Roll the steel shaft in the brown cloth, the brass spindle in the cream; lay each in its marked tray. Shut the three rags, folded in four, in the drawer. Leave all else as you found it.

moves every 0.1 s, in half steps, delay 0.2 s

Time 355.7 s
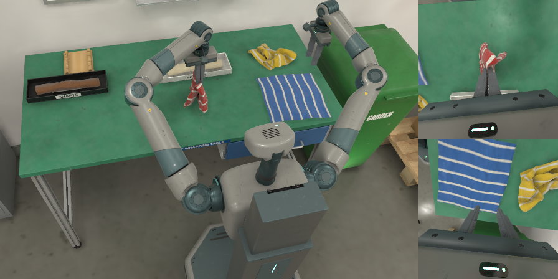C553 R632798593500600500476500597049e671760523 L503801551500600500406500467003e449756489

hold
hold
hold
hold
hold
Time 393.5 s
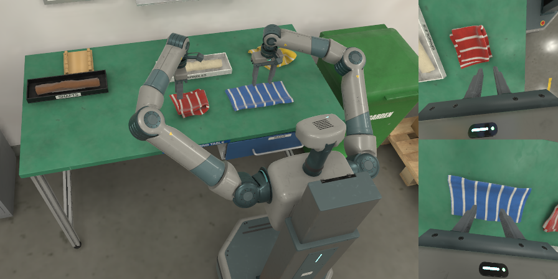C553 R575815569500600500403500476068e657762550 L482801533500600500524500403029e461752452

R504564480500500500507e511526514
R504574478e511530514
R504572480
R503564484
R503552490
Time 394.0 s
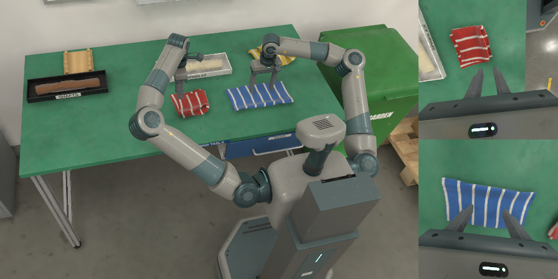C553 R575825566500600500403500476085e658765551 L482801533500600500524500403029e461752452

R502536494
R503524497
hold
hold
hold
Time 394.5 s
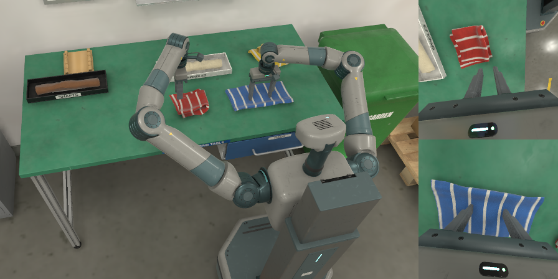C553 R575834564500600500403500476085e660770553 L482801533500600500524500403029e461752452

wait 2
R502502499
R502506499
R502508499
R502510499
hold
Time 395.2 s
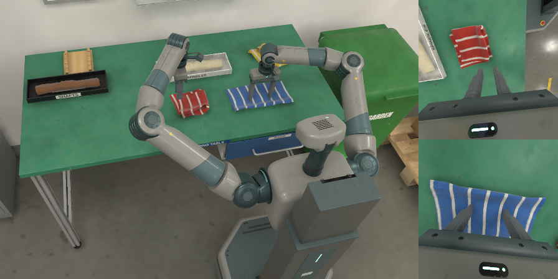C553 R575835564500600500403500476085e660771554 L482801533500600500524500403029e461752452

hold
R502508501
R501506498500500500493
R499506498
R495506496500500500493
R493506496
R490506497500500500492
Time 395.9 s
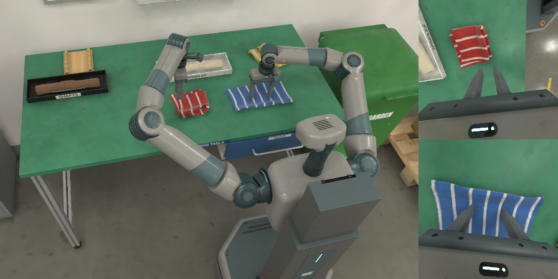C553 R575835564500600500403500476078e660771554 L482801533500600500524500403029e461752452

R489506495 L502498499
R489506495500500500493
R489506495
R489506495500500500493
R489506495
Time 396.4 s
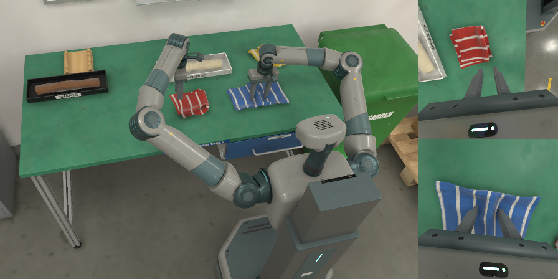C553 R573835564500600501403500476056e658771554 L482801533500600500524500403029e461752452

R489508495500500500493
R489506495
R491506495500500500493
R489506495
R491506495
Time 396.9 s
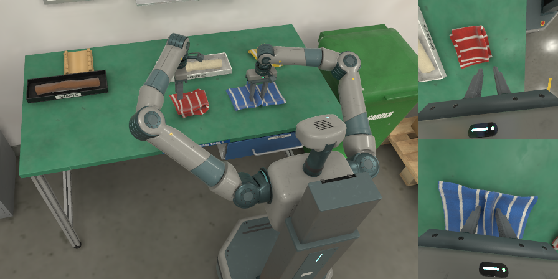C553 R571835563500600501403500476042e656771553 L482801533500600500524500403029e461752452

R493508496
hold
hold
R499506498
hold
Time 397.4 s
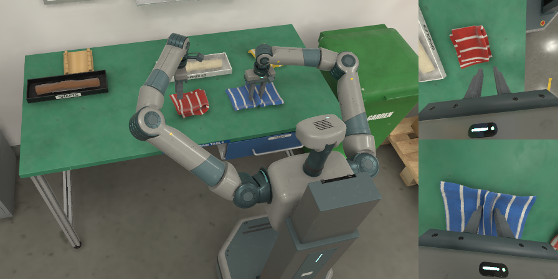C553 R570835563500600501403500476035e654771553 L482801533500600500524500403029e461752452

hold
R501496498500500500496
R501488498500500500490
R501480498500500500490
R501476496500500500490
R503480497500500500490
R503490497500500500492
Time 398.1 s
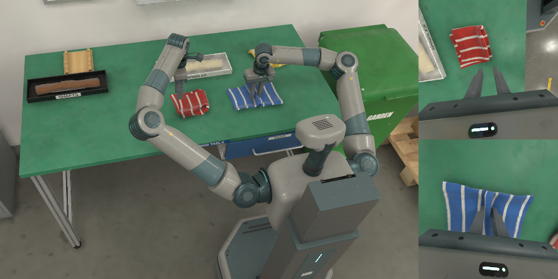C553 R569834563500600500403500476015e654771553 L482801533500600500524500403029e461753452

R502498499500500500494
R502502501500500500494
R502502501500500500495
R502502499500500500495
hold
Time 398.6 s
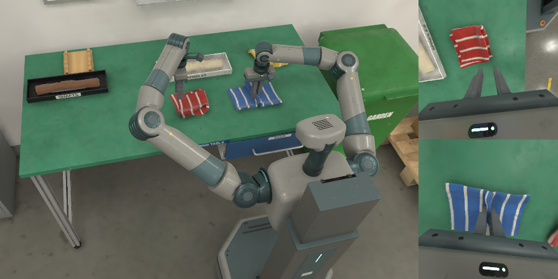C553 R569832563500600500403500476010e654770553 L482801533500600500524500403029e461752452

hold
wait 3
R501494498
R501488498
R501474498
R499464498
